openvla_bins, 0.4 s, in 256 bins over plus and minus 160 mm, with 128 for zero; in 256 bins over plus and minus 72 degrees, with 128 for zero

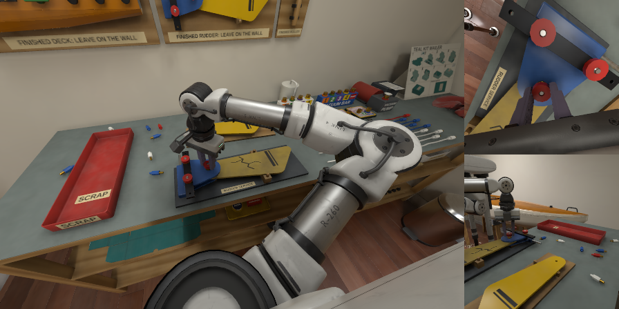R -81 30 528, 0 71 71, -88 -34 34, 27. Base. Camera 474, 0 -71 -71

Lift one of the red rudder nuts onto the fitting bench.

128 128 128 128 84 84 0 128 128 128
